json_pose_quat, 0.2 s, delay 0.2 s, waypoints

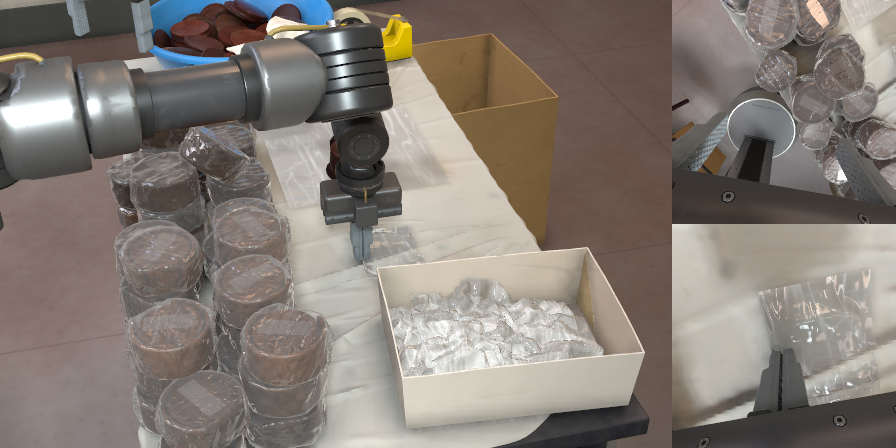R 569 -378 753, 4 4 -100, 69 -73 0, 1. L 453 -56 1079, 0 0 -100, 0 -100 0, 110. Camera -423 -1016 1617, 68 47 -57, 54 -84 -4
{"right": {"position": [0.569, -0.378, 0.753], "rotation": [0.011, -0.929, -0.369, -0.026], "gripper": 0.001}, "left": {"position": [0.453, -0.056, 1.079], "rotation": [0.000, 1.000, 0.000, 0.000], "gripper": 0.110}}

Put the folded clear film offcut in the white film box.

{"right": {"position": [0.564, -0.376, 0.759], "rotation": [0.009, -0.929, -0.370, -0.025], "gripper": 0.000}, "left": {"position": [0.454, -0.057, 1.079]}}
